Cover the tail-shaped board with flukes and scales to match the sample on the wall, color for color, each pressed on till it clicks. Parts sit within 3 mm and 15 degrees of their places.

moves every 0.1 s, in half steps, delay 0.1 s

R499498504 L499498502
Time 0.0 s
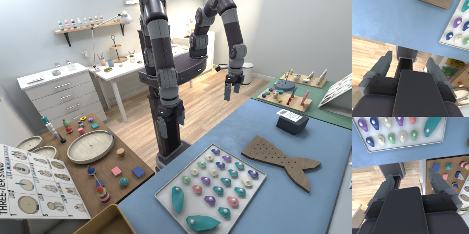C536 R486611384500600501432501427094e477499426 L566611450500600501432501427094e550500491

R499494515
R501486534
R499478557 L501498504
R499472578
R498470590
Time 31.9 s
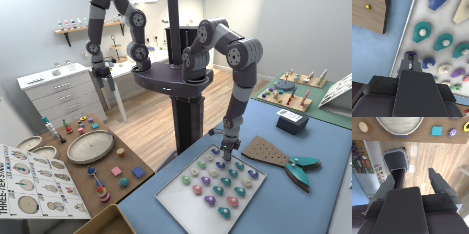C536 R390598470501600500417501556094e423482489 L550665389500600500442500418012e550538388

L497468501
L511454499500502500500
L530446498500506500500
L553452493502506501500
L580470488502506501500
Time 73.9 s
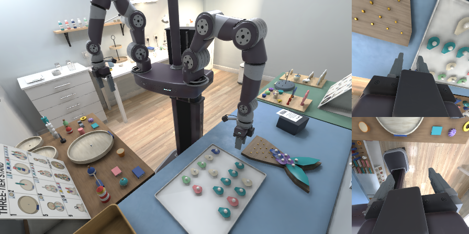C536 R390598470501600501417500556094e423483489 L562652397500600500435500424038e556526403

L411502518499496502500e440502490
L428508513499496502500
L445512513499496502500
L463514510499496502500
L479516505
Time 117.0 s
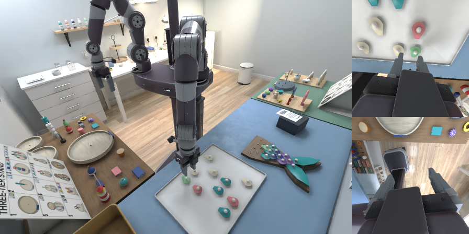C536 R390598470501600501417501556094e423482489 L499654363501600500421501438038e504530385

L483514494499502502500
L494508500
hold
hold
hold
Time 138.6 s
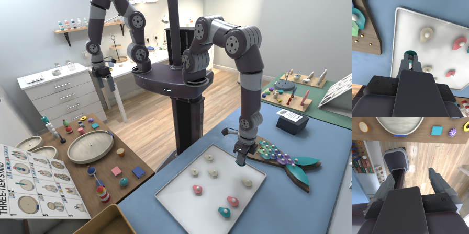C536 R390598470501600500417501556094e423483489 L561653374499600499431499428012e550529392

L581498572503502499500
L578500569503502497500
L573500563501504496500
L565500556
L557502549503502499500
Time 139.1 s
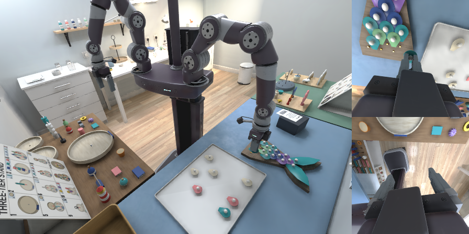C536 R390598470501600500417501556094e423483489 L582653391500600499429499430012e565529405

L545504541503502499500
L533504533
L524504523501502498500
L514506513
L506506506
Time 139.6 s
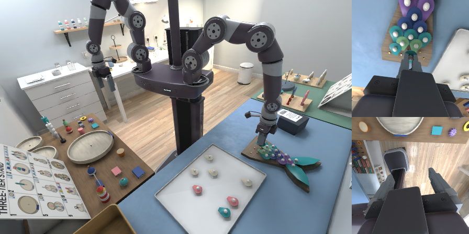C536 R390598470501600500417501556094e423483489 L594654401500600500428500431012e572532413

hold
hold
hold
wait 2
L497508501
L497518501
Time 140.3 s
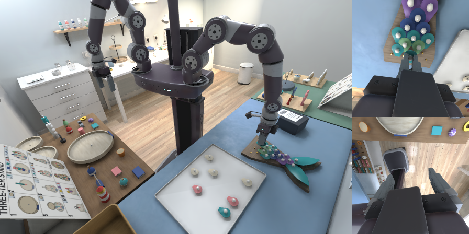C536 R390598470501600500417500556094e423483489 L595655402500600500428500431012e573533413

L497522501
L498522499
L497518501
L499514502
L497514501
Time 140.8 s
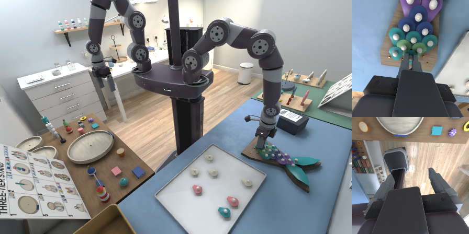C536 R390598470501600500417501556094e423483489 L595660402500600500428500431012e574538412

L497514501
L497520501
L497522501
L496522501
hold
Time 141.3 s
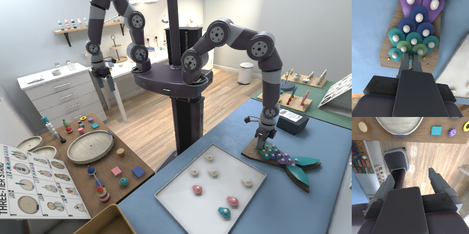C536 R390598471501600500417501556094e423482489 L595662402501600499428500431012e575539412

hold
hold
L496508501
L496500501501498503512
hold
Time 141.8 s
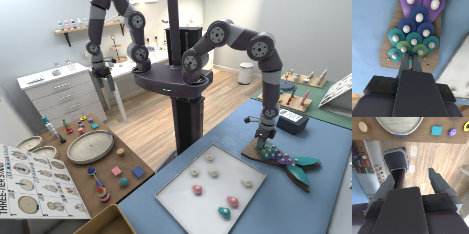C536 R390598470501600500417501556094e423483489 L595662402501600500428500431012e575540412

L497498501
hold
L497494501
L500476500
L495458496
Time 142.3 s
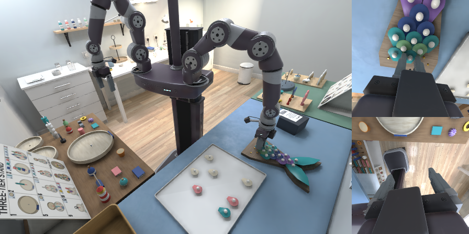C536 R390598470501600500417500556094e423483489 L594661402500600500428500430024e575539412

L477456475500498500500
L457462452500496500514
L442476429500494500500
L432490415
L427498411499496502500
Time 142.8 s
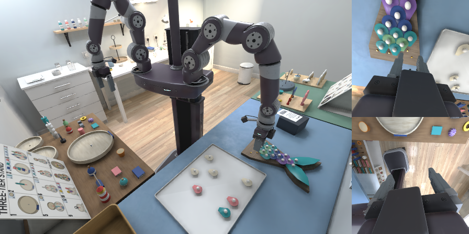C536 R390598470501600500417500556094e423482489 L585653390501600500431501428038e567530406

L427498411497494501500
L426498413497494501500
L424500413
L424500413499496502500
L426498413499494502500
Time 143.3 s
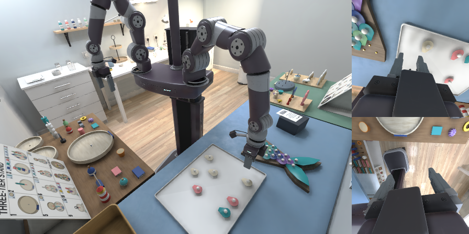C536 R390598470501600500417500556094e423482489 L566652366501600501434501425038e552531391

L426498413497496503500
L426500413497496503500
L427498411497496501500
L426498413497496501500
L432500422497494501500
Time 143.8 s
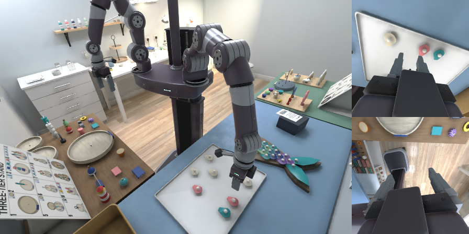C536 R390598470501600500417500556094e423483489 L546652342501600501437501422038e537536379

L439502430
L450504443499496502500
L461508455499496502500
L476512471
L488514485497498501500
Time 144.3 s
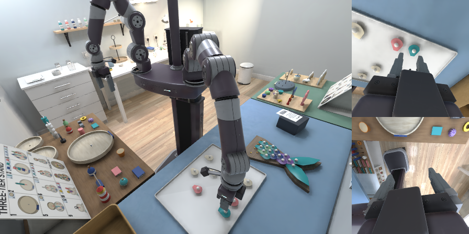C536 R390598470501600501417501556094e423483489 L533654326500600501441501420038e527544372

L495508496
hold
hold
hold
hold
L500518500
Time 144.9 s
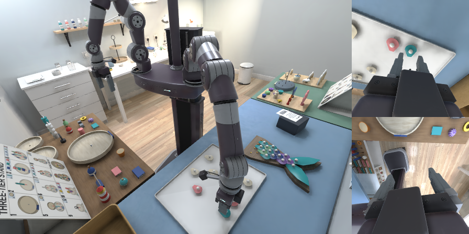C536 R390598470501600501417501556094e423483489 L532656325500600500441500419038e526547371

L502536501
L502538501498502499500
L501530503
L499516502
hold
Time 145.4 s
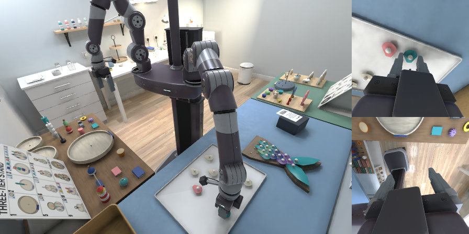C536 R390598470501600501417501556094e423483489 L532664325500600500441500420038e526554370

L499496502
L501496503500500500462
hold
L499498502
hold
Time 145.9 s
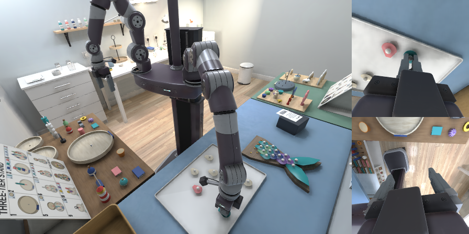C536 R390598470501600501417501556094e423483489 L532664325500600500441500420012e526555370

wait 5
L499496504
hold
hold
L501498503
L501494503
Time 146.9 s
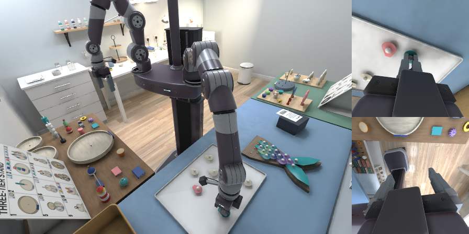C536 R390598470501600501417501556094e423483489 L532664325500600500441500420012e526555370

L499476502
L502458505
L517448523500502500500
L533448545500504500500
L549464566502506501500
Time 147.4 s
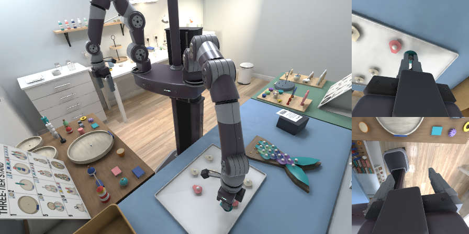C536 R390598470501600501417500556094e423483489 L534656328500600499440499420012e527547372

L563484581503506499500
L569494587
L569498589503504499500
L569498589503506499500
L569498589501506498500
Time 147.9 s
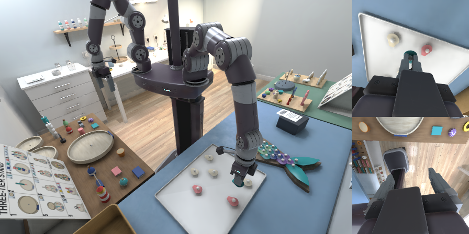C536 R390598470501600501417500556094e423483489 L551652349500600500436499423012e538535380

L568500591501504498500
L568500591503504499500
L568500591503504499500
L569498589501506498500
L564498583501506498500
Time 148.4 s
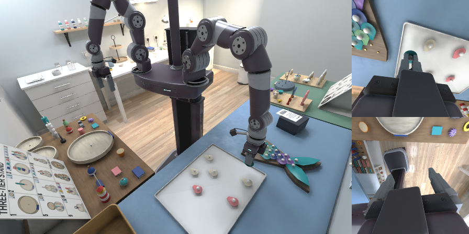C536 R390598470501600501417501556094e423483489 L570652373500600499432499426012e553531392

L560500578503504499500
L551502568503504499500
L541502559501506498500
L533502545
L526504534503504499500
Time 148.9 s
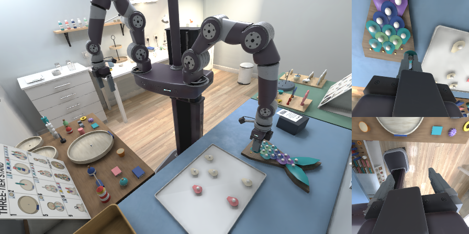C536 R390598470501600500417501556094e423483489 L584653391500600499429499430012e565530404

L517506523
L508506513500502500500
L502504505
hold
hold
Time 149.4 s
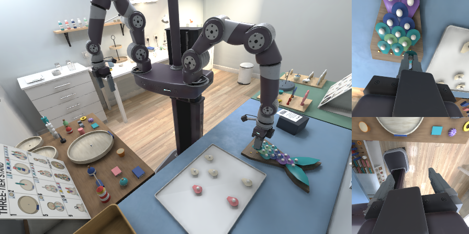C536 R390598470501600500417500556094e423483489 L587654395500600500428499431012e569531408

hold
hold
L500510500501502498500
L500520500
L500522500
L499520502
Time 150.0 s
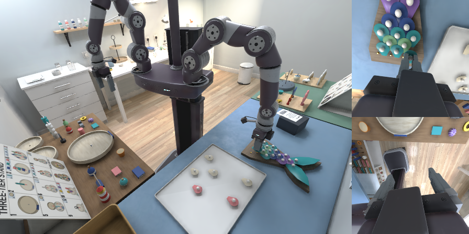C536 R390598470501600500417501556094e423483489 L587657395500600500427500432012e569533407

L499518502
L497516501
L497514501
L497514501
L497518501
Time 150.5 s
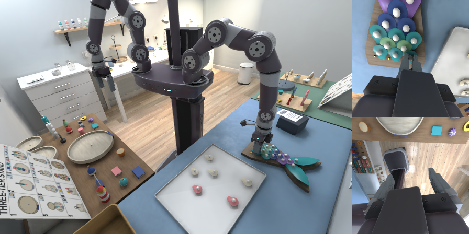C536 R390598470501600500417501556094e423482489 L588661395501600500427500432012e571538406

L497520501
hold
L497520503
hold
hold
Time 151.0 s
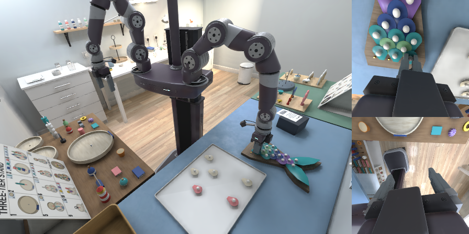C536 R390598471501600500417501556094e423483489 L588662395501600499427500432012e571539406

hold
L495508502
L495500502501500503512
L495498502
hold
hold
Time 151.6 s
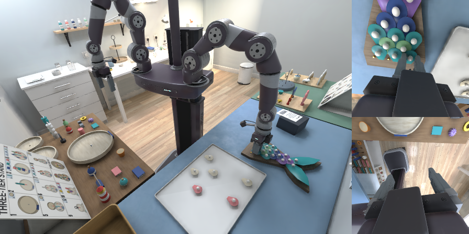C536 R390598470501600501417500556094e423483489 L587662395500600500427500432024e571539406

L499494502
L500478500
L498460495500502500514
L483456475500504500500
L468462453500506500500
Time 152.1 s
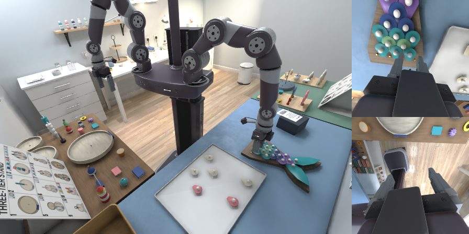C536 R390598470501600500417500556094e423483489 L587657394500600500426500432038e570534407

L455476429500506500500
L449488415500504500500
L444496411499506502500
L444500411499506502500
L448502419499506502500
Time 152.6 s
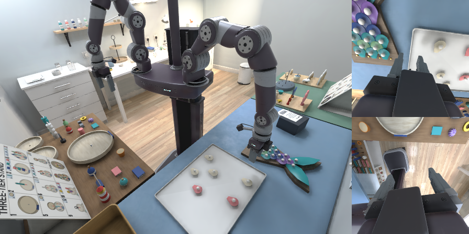C536 R390598470501600501417500556094e423483489 L574652373501600500423501437038e558531395

L453502427497506501500
L461506440497504501500
L469510454497504501500
L481512470
L490512486500502500500
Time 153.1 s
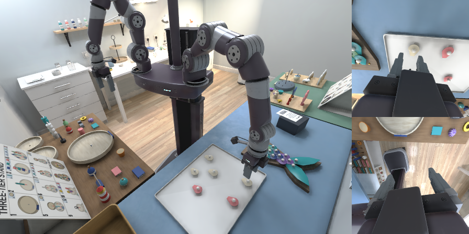C536 R390598470501600500417501556094e423483489 L564654357500600500420500440038e549535385

L496508494
hold
hold
hold
hold
L499518502499502502500
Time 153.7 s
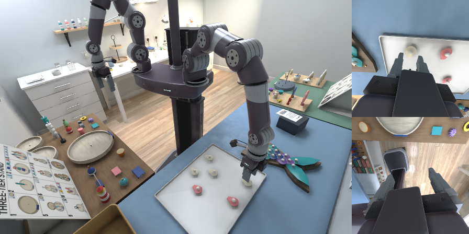C536 R390598470501600501417501556094e423483489 L563656355500600500420501441038e548537383

L497538501
L497540501
L497530501
L499516504
L499502502
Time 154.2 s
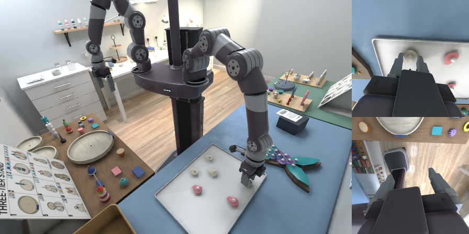C536 R390598470501600501417500556094e423483489 L563665355499600500419500441038e549544382

hold
L499496502498500499462
L499498502
hold
hold
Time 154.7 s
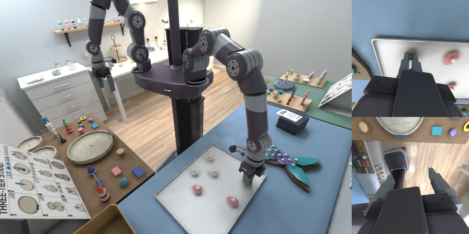C536 R390598470501600500417501556094e423483489 L563664355500600500419500441012e549545382

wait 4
L497500501
hold
hold
hold
L499490502
L499470502
L507454511
L517446529500498500500
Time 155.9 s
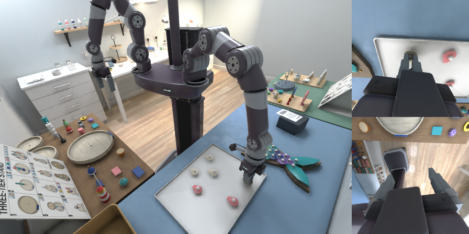C536 R390598470501600501417500556094e423483489 L563660355500600499419499441012e549542382

L532454553502496501500
L546472575502494501500
L553488586
L555496591503496499500
L555498591503494499500
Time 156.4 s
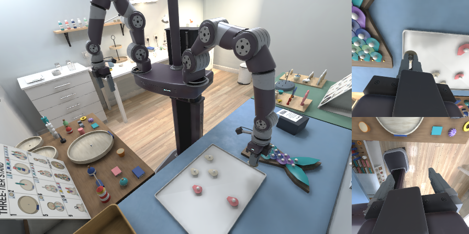C536 R390598470501600501417501556094e423483489 L574653372499600499421499439012e556532392

L555500591
L555500593501496498500
L555500591501494498500
L552500588503494499500
L550500583503496499500
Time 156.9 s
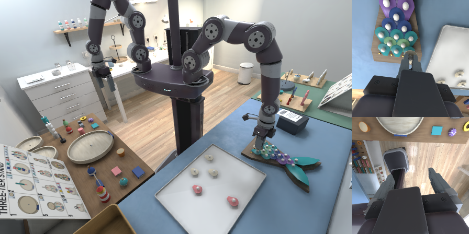C536 R390598470501600500417501556094e423483489 L589653396500600499424499435012e569530408

L544500574503496499500
L537500564503496499500
L530502553503496499500
L524506540501496498500
L516506527500496500500
